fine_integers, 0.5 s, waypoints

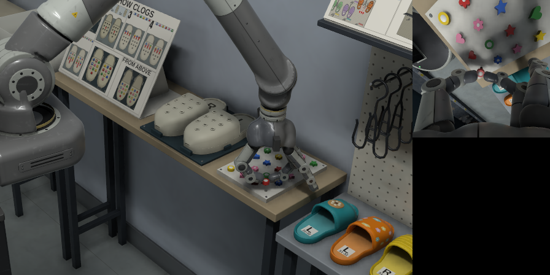R 564 -200 29, 0 0 -100, 89 -45 0, 11, tips 0 -19 158, 30 105 171, 0 15 160, -30 107 170. Camera -350 -1234 941, 50 71 -50, 83 -56 4
56406,-20014,2910,26759,16416,22,1083,0,-1949,15789,3034,10496,17148,0,1464,15956,-3034,10729,17001

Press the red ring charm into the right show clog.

57310,-9508,6718,26829,16307,41,0,0,-1662,15658,3034,10246,17321,0,1071,15773,-3034,10229,17301
